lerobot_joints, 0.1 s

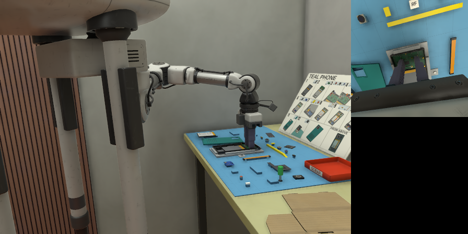R joints -38 101 93 115 -98 -82 -39, 659 -147 25, 0 0 -100, -60 -80 0, 24. Torso joints 599. Base. Camera -228 -652 346, 69 69 -20, 70 -72 -6
{"j1.pos": -38.3, "j2.pos": 100.9, "j3.pos": 93.5, "j4.pos": 115.4, "j5.pos": -98.2, "j6.pos": -82.2, "j7.pos": -39.4, "grip.pos": 21, "t1.pos": 598.7, "forward.pos": 0.0, "left.pos": 0.0, "turn_left.pos": 0.0}

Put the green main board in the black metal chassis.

{"j1.pos": -38.3, "j2.pos": 100.9, "j3.pos": 93.3, "j4.pos": 115.3, "j5.pos": -98.3, "j6.pos": -82.3, "j7.pos": -39.3, "grip.pos": 21, "t1.pos": 599.1, "forward.pos": -0.2, "left.pos": 0.0, "turn_left.pos": 0.0}
